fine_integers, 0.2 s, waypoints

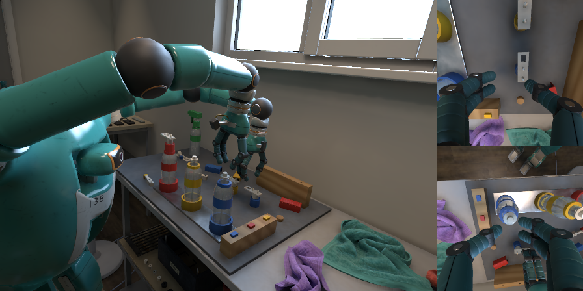R 469 84 244, -8 5 -100, -70 70 10, 24, tips 0 -21 145, 12 20 146, -12 20 146. L 555 250 141, -3 -1 -100, 76 65 -3, 44, tips 0 31 145, 12 -30 146, -12 -31 147. Base. Camera 469 -603 510, -4 95 -31, 99 7 8
46903,8351,24424,11787,-28469,-1231,2374,0,-2072,14495,1152,2033,14645,-1151,1991,14622,55453,24970,14054,-13141,-28295,295,4407,0,3114,14496,1152,-2952,14626,-1152,-3055,14661,0,0,0

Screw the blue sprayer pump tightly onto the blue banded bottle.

46895,8327,24440,11785,-28470,-1232,2371,0,-2144,14489,1152,2078,14644,-1152,2001,14615,58171,25742,11323,-12259,-28795,251,4487,0,3158,14503,1152,-2994,14634,-1151,-3080,14694,3,-5,-2
